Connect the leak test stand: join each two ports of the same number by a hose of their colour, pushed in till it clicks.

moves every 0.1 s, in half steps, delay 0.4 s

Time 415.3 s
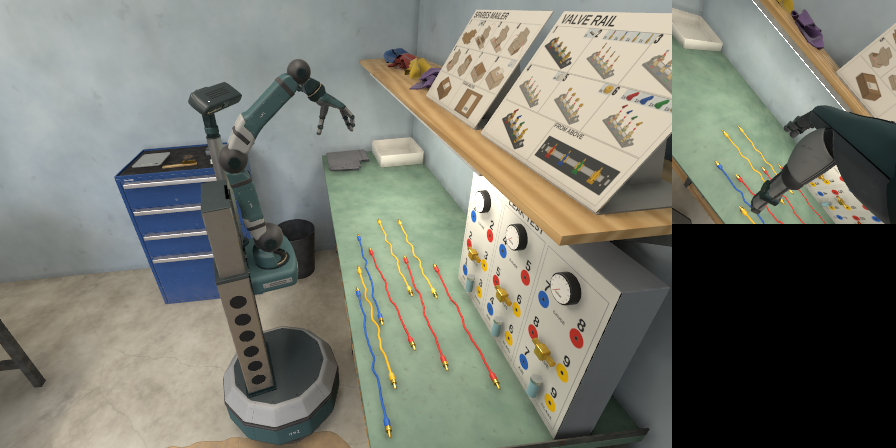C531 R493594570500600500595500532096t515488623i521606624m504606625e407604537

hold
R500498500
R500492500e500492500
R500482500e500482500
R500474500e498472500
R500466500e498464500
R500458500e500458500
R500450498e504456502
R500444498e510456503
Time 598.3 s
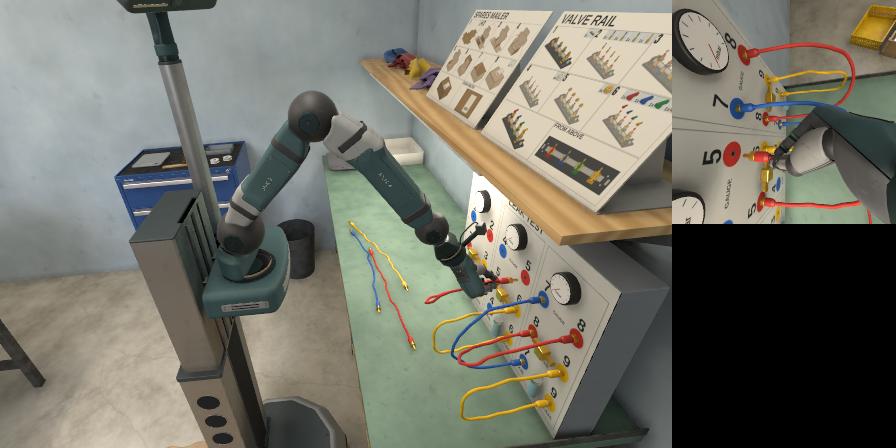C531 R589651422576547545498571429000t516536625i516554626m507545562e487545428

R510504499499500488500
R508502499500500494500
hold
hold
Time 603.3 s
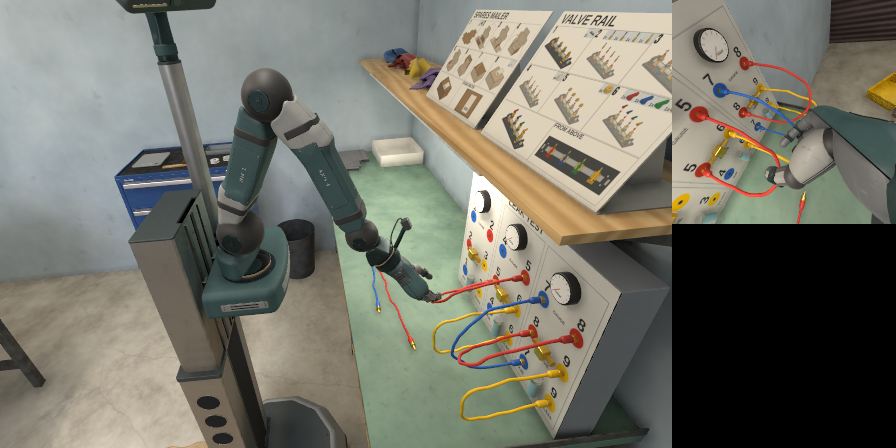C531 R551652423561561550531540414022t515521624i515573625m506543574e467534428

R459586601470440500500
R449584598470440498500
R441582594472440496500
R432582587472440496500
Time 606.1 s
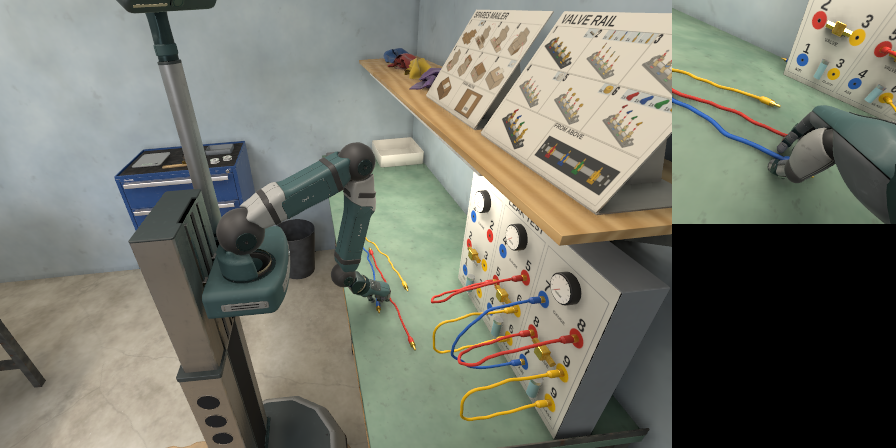C531 R524720485499594534600500502006t516532624i516561626m506543574e509586469

R511506509465452490500t498506500i501495500
R513506509467450488500t498507499i501494498
R509506509469450486500t498509499i501494498
R507506510469450482500t498506498i500497499
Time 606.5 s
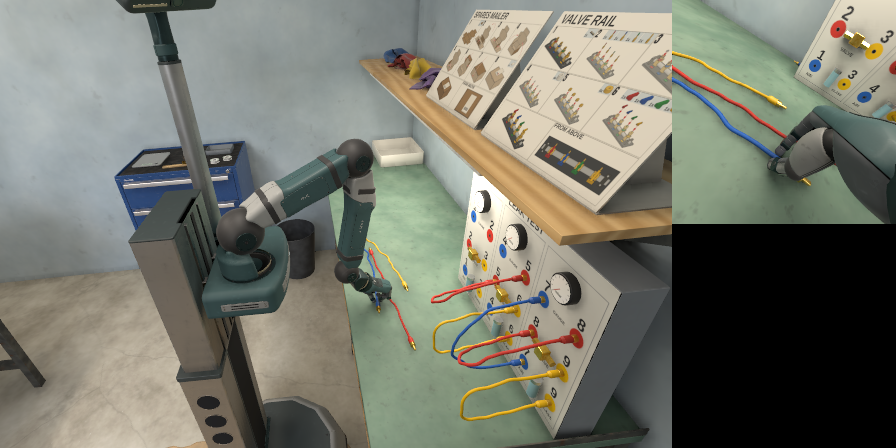C531 R525720485496598521598500518001t517533625i516555626m506543574e508584469

R507508510470448480500t498509497i501493498m500500499
R505508510472450476500t499513495i502488496m500500497
R503508510476450474500t499516495i502486495
R501510510476452472500m500500497
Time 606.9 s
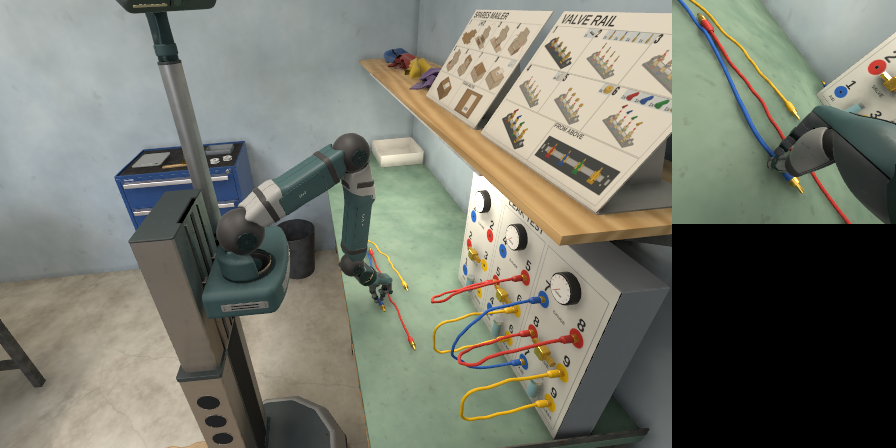C531 R526720486501600497586500551000t517534626i517554626m506543574e506580470

R499510510478452468500m500500497
R499512508479454463500m500500497
R496514506481458459500m500500497
R496516506483460457500m500500497
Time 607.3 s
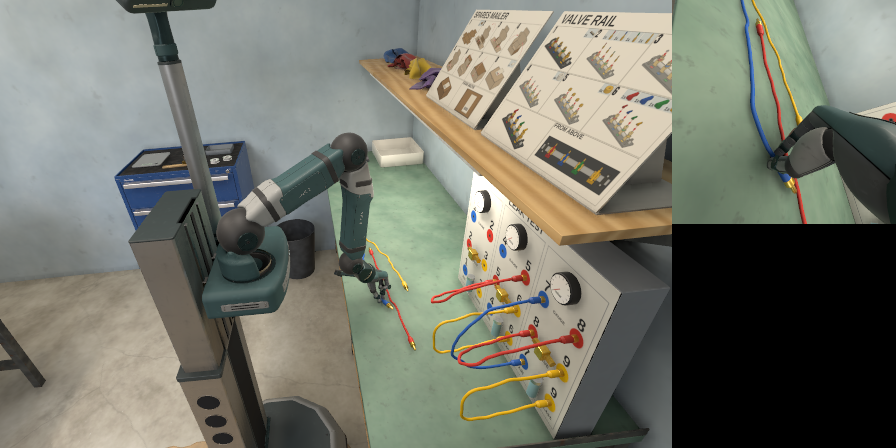C531 R528720488521596482564500577000t517533626i516552626m506543572e504581473

R494516506485462453500m500500497
R494518506487466453500m500500497
R496518506491474459500m500500497
R498516504494484468500m500501498
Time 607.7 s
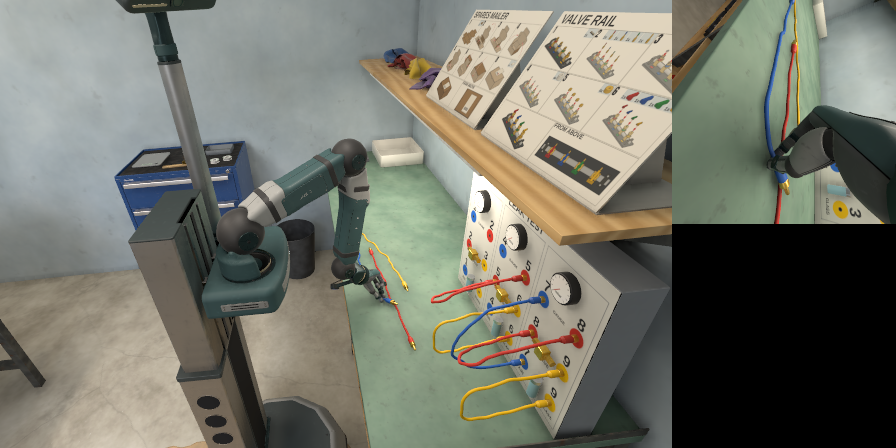C531 R529720489547586480540500592000t518533626i517552626m506543568e504586477

R498514504499490482500
R500512504499496492500m500501499
R500510504
hold
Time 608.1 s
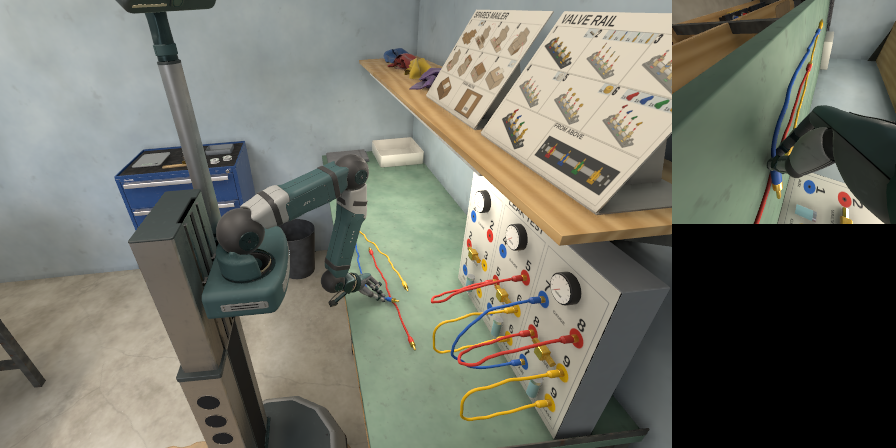C531 R528721490574565486518500598000t517533626i517551626m506543565e506598481

hold
hold
R510498499500502500500
R522484492498504500500t500526490i504480491m500500501
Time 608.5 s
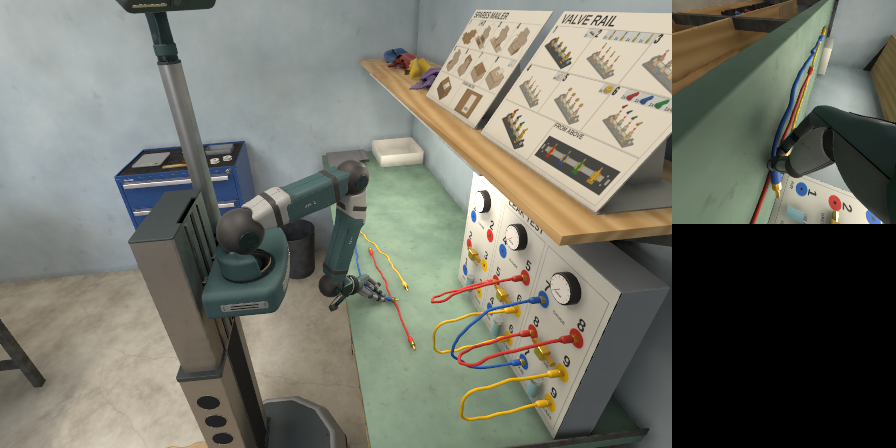C531 R528721490580558488514500599000t517533626i517551626m506545563e506603482

R546464477486504499500t502538482i507468482
R565452461472502500500t502540480i507466480
R583456450458496501500t503540480
R592470441448490502500t503542479i508464478m500500499
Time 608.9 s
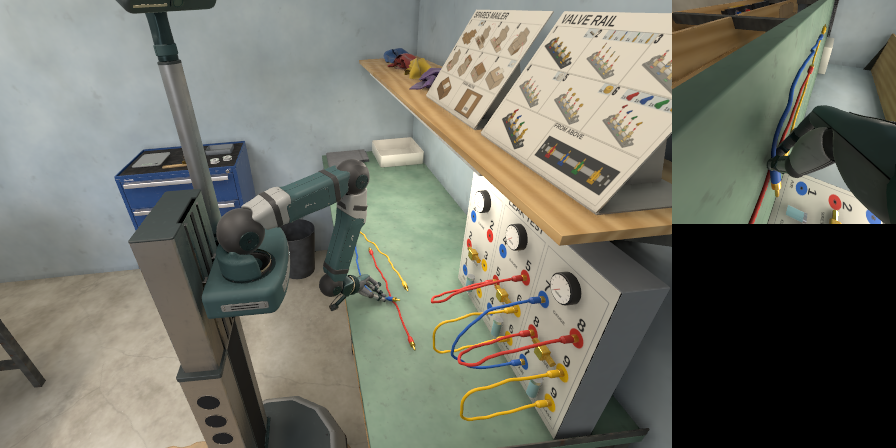C531 R530720490580559487515501599000t517533626i517551626m506545563e506602481

R598480437444486506500t503543478i508463477
R597484433447484510500
R599486431449482512500
R597490429453480513500
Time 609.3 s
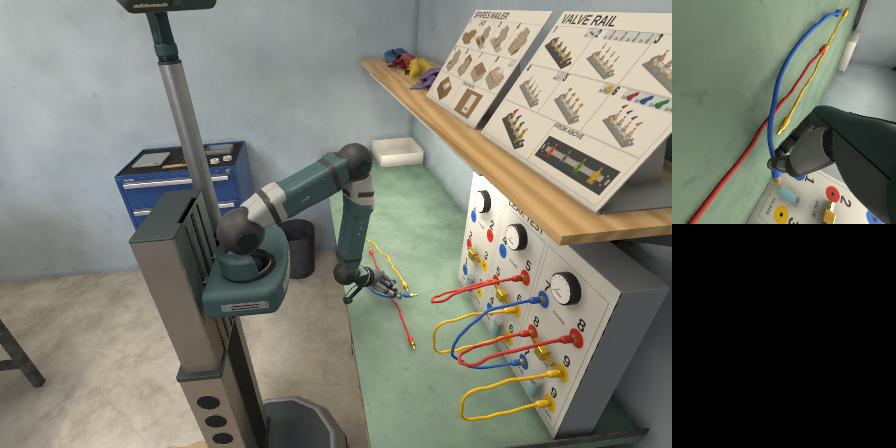C531 R541712483580555477516518597000t517534626i517551625m506545564e508588473

R595492431455476515500
R591494433461476517500
R580494442473484514500
R565498453487494509500
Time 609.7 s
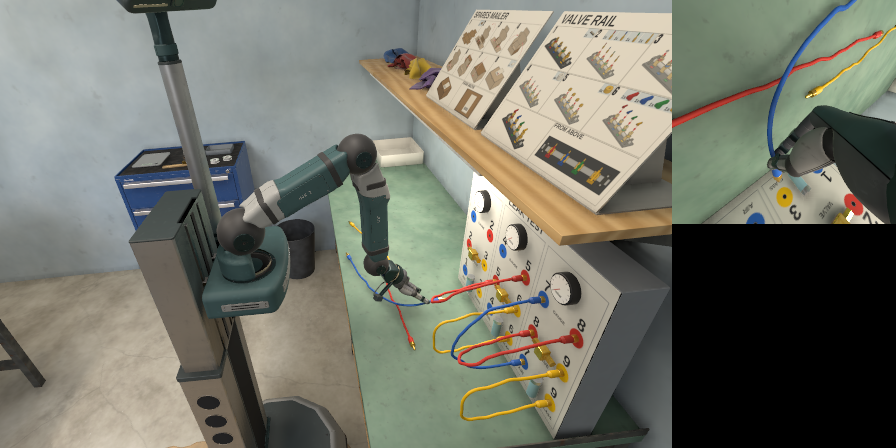C531 R561708469581548466503554584000t517534626i517551625m506545563e509578460

R544500469494502504500
R527500480
R511500489
R504502496
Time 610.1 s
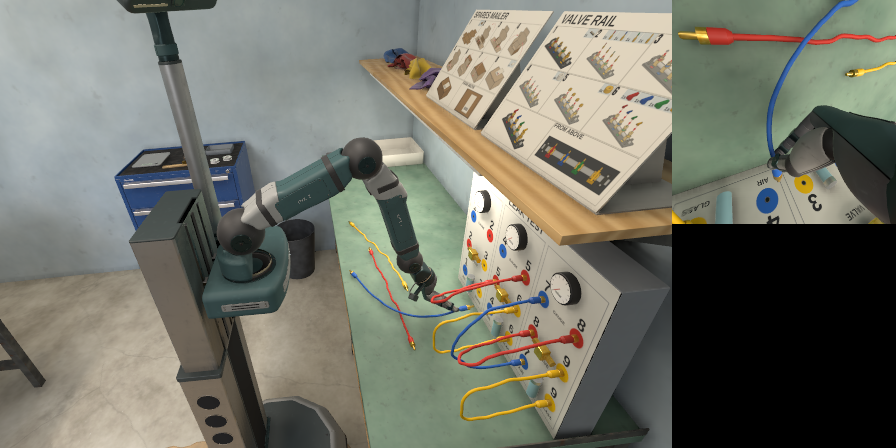C531 R582706455581548466484574565000t517534626i517551625m506545563e511577450

hold
hold
hold
hold
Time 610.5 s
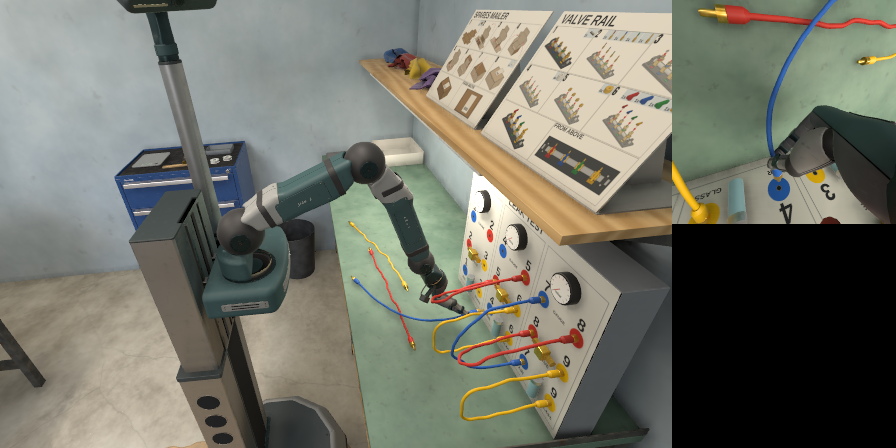C531 R586705452580548464484575564000t517534626i517551625m506545563e513579447

hold
hold
R504500504504504500500
R508498505506510502500
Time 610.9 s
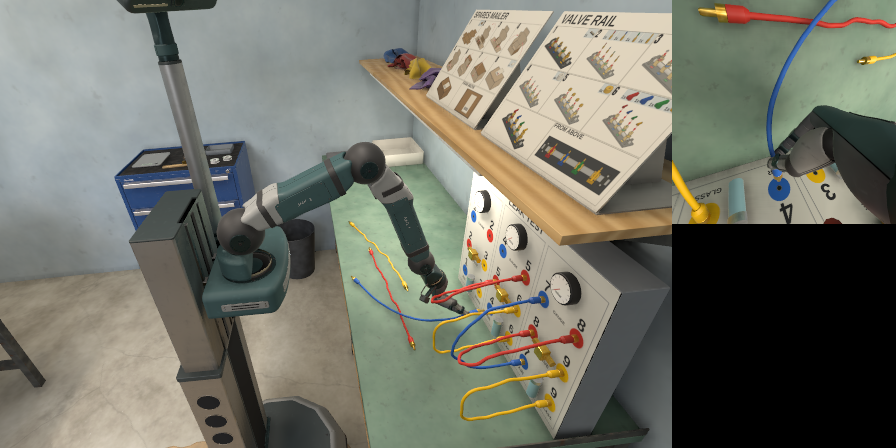C531 R587706452580548464484575564000t517534626i517551625m506545563e513579447

R513498507508514503500
R513498509510514503500
R511498507
R506500504502504500500
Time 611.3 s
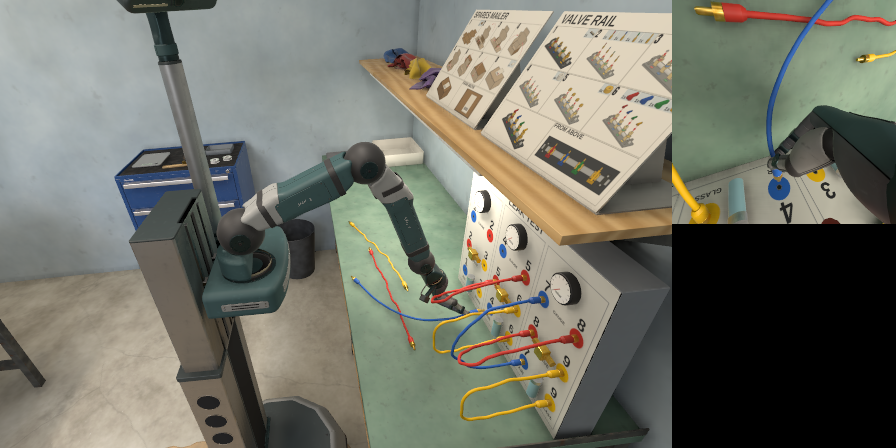C531 R587705452579549463485574566000t517534626i517551625m506545563e513579448

R504502502
R502502500500500500500
hold
hold
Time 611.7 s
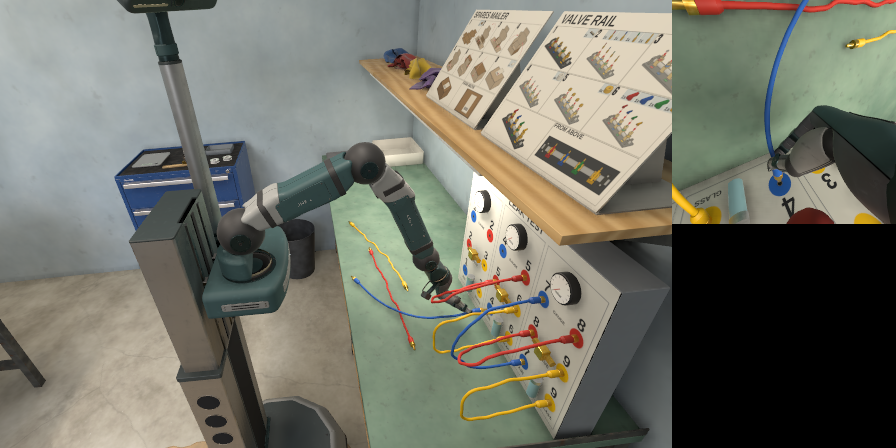C531 R589705453575552460489570570000t517534626i517551625m506545563e513579448

hold
hold
R502504500
R504504500
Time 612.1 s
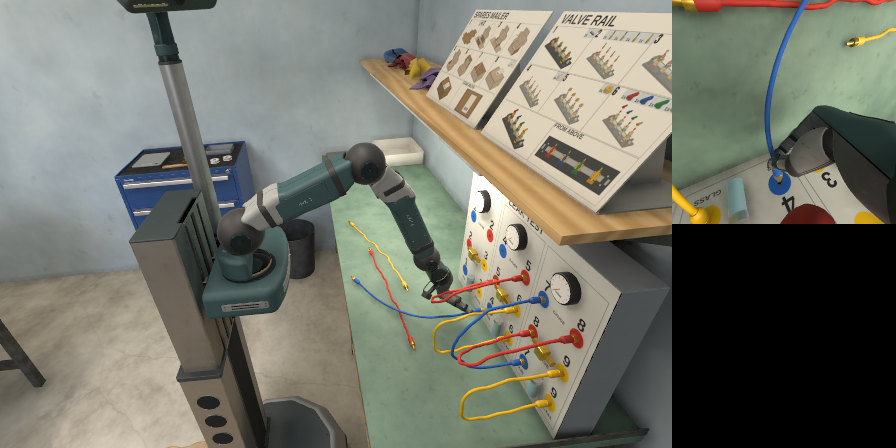C531 R590705453575552459489570571000t517534626i517551625m506545563e513579448

R508502499
R510502501
R510500503
R508498505
R512496505
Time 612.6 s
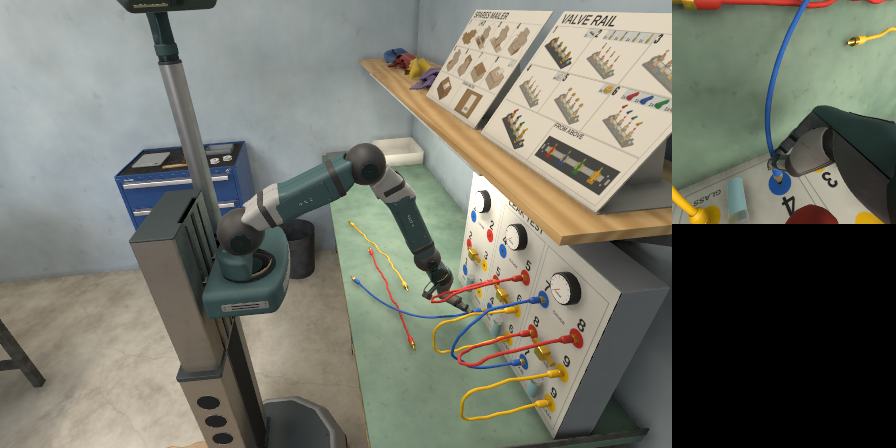C531 R590705453575552459489570570000t517534626i517551625m506545563e513580448

R516496505
R520500503
R524500504
R528500504
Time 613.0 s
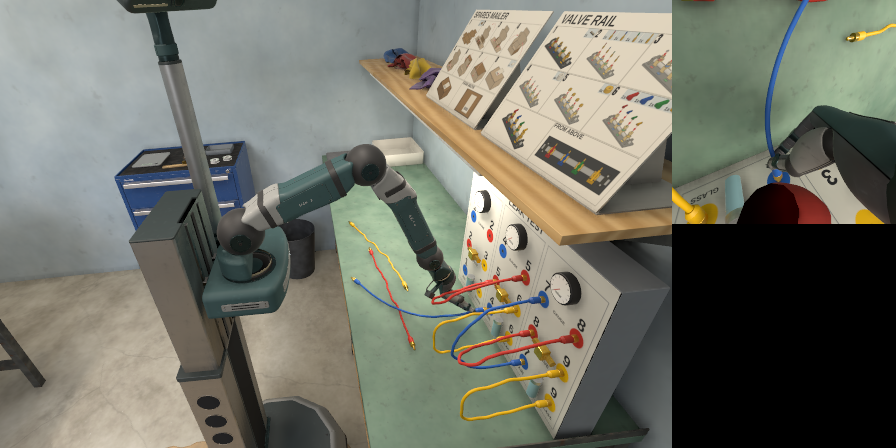C531 R592705454575552459489570571000t517534626i517551625m506545563e513580448

R528500504
R530498504
R530500506
R529498506t503541479i508464478
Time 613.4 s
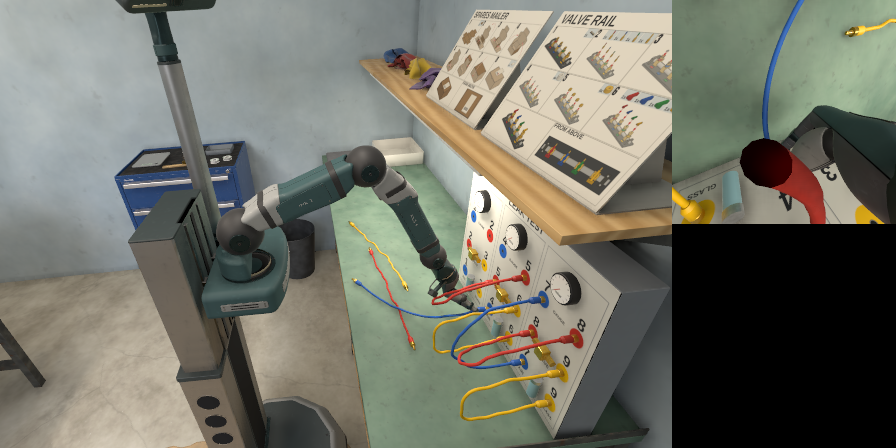C531 R594704454575553459489570571000t517535626i517551626m506545563e514581448

Rt502537483i506468482
Rt501533485i505471485m500500501
Rt501529488i505475488
Rt501530487i505474487m500500502
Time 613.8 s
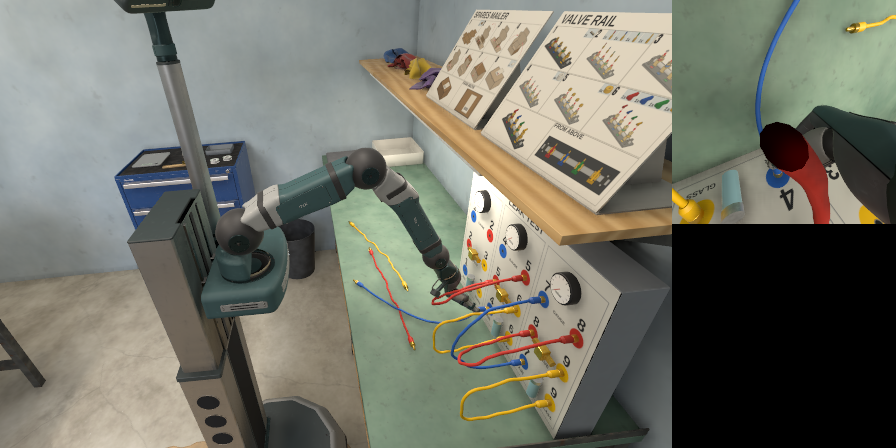C531 R595704454574553459489570571000t517535626i517551626m506545563e514583448

Rt500525490i503479490m500500502
R525496506t500520493i503484493m500500502
Rt499515495i502489496m500499503
Rt498512496i501492497m500499503
